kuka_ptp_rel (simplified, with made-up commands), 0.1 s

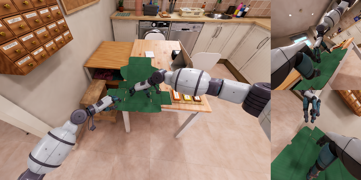R joints 95 36 -93 92 89 -40 -38, 715 5 794, 13 1 -99, 8 100 2, 119, tips 22 -14 152, 30 130 154, 5 130 154. L joints 13 34 -7 118 82 -29 -50, 600 163 825, 50 -46 -73, -54 50 -68, 19, tips 21 -30 153, 23 -86 155, 9 -54 93. Torso joints 466. Base. Head 4 48. Camera 203 6 1424, 67 5 -74, 7 -100 0

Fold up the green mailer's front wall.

R: PTP_REL {A1 -0.21, A2 -1.52, A3 0.71, A4 -3.43, A5 2.93, A6 -1.75, A7 -2.72}
L: PTP_REL {A1 -1.71, A2 -4.27, A3 -0.41, A4 1.31, A5 -7.88, A6 1.62, A7 3.66}
L: GRIP(23.5)
